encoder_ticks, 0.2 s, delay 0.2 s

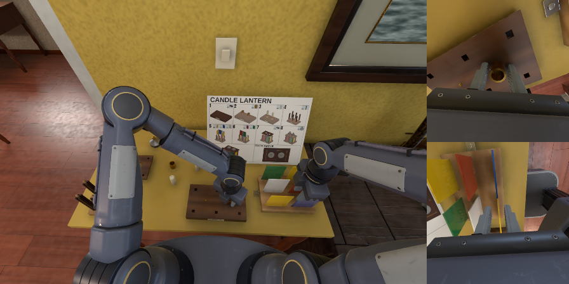R joints 7 4 1 130 -27 48 -77, 308 -265 954, 0 0 -100, -100 0 0, 22. L joints -10 60 39 115 -68 55 -115, 317 -40 843, 0 0 -100, -53 -85 0, 35. Torso joints 521. Base. Camera 48 3 1529, 62 3 -78, 5 -100 0
2123,2090,2063,3527,1737,2591,1176,22,1938,2732,2493,3354,1271,2670,744,35,521,0,0,2048

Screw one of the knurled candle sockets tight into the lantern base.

2123,2088,2063,3526,1739,2595,1174,22,1867,2686,2401,3355,1347,2598,1339,35,519,0,0,2048
